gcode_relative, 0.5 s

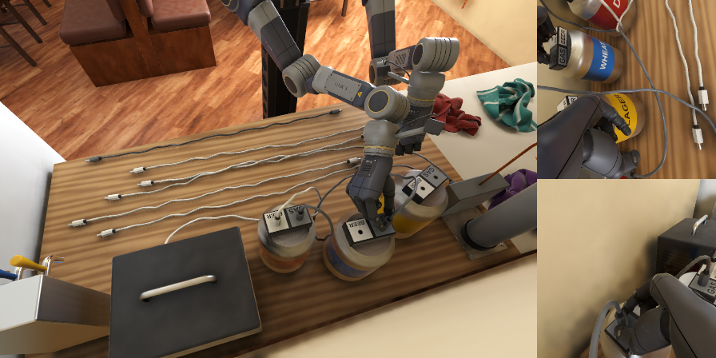R 774 -78 219, 64 22 -74, 38 -92 6, 4, tips 15 33 124, 18 59 125, 7 45 62, -10 43 56, -22 42 51. L 579 109 167, 6 43 -90, -57 75 32, 12, tips 15 -27 124, 15 -66 125, 7 -44 74, -10 -40 66, -21 -39 59. Base. Camera 908 -370 736, -50 15 -85, 29 96 0

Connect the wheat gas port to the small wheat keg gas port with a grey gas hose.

T1 G91 G1 X0.3 Y0.7 Z2.5 A1.6 B1.0 C0.1 S7.9
T1 M100 (thumb) -0.7 -15.7 4.3
T1 M100 (index) -1.2 15.7 5.2
